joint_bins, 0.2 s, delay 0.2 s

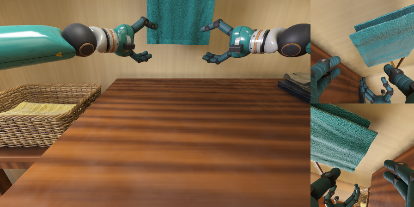R joints 75 65 -57 83 -136 -10 10, 736 -179 945, 77 63 -4, 23 -33 -92, 79, tips 0 -49 145, 12 47 146, -12 47 146. L joints 73 43 -44 84 -154 8 13, 731 20 951, 74 -67 -2, -24 -29 93, 79, tips 0 48 146, 12 -47 147, -12 -48 147. Torso joints 397. Base. Head 0 24. Camera 190 0 957, 91 0 -41, 0 -100 0

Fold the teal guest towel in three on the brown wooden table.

129 123 126 116 121 113 122 160 128 128 128 128 128 128 128 128 128 127 122 132 118 119 116 119 160 128 128 128 128 128 128 128 128 128 128 128 128 128 128 128
